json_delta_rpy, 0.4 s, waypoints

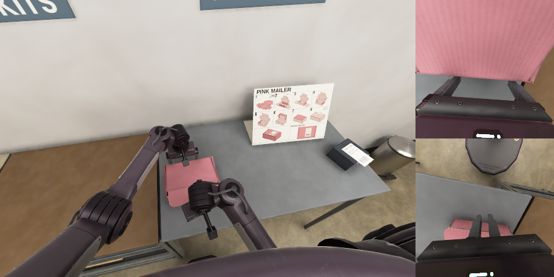R 330 -26 111, 14 4 -99, -28 96 0, 14. L 588 7 67, 10 0 -99, -2 100 0, 110. Base. Head -12 50. Camera 131 -16 771, 62 -13 -77, -20 -98 0

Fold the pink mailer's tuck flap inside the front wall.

{"right": {"position": {"x": 30.1, "y": 0.7, "z": -9.9}, "rotation": {"roll": -0.5, "pitch": 2.7, "yaw": 0.0}}, "left": {"position": {"x": -1.7, "y": -0.6, "z": -0.1}}, "base": {"forward": 0.0, "left": 0.1, "turn_left": 0.0}}
